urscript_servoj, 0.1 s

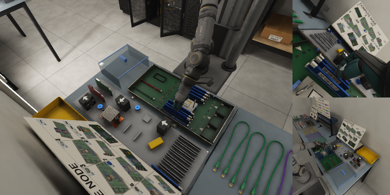R joints -44 -10 -22 129 -55 23 66, 459 111 56, 19 0 -98, 98 0 19, 3, tips 13 28 105, 13 50 106, 6 37 63. Torso joints 367. Base. Camera 823 269 684, -42 -40 -81, -63 77 -5
servoj([-0.7648, -0.1711, -0.3818, 2.2566, -0.9664, 0.3985, 1.1472])
rq_move(247)
set_thumb([0.013, 0.028, 0.105])
set_index([0.013, 0.050, 0.106])
set_middle([0.006, 0.037, 0.063])
set_torso([0.367])
set_base([0.000, 0.000, 0.0000])

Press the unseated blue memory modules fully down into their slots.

servoj([-0.7762, -0.1882, -0.3890, 2.2390, -0.9226, 0.4247, 1.0959])
rq_move(246)
set_thumb([0.013, 0.028, 0.104])
set_index([0.013, 0.051, 0.106])
set_middle([0.006, 0.037, 0.062])
